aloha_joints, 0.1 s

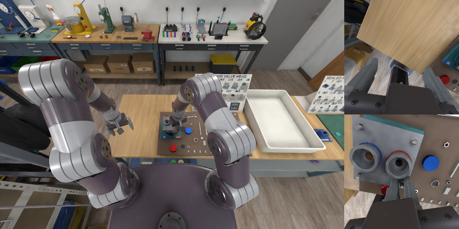R joints -23 36 25 95 1 24 -1, 418 -33 128, -1 0 -100, 40 -92 -1, 15. L joints 18 16 20 121 0 22 4, 351 282 215, 1 0 -100, 37 -93 0, 94. Torso joints 849. Base. Head 0 55. Camera 14 2 854, 57 0 -82, 0 -100 0
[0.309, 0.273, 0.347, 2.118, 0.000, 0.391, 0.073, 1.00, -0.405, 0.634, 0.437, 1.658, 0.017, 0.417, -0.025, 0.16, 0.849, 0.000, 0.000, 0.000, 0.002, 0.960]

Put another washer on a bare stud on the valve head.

[0.309, 0.274, 0.346, 2.117, 0.000, 0.391, 0.074, 1.00, -0.405, 0.635, 0.438, 1.658, 0.012, 0.414, -0.021, 0.07, 0.849, 0.000, 0.000, 0.000, 0.000, 0.960]
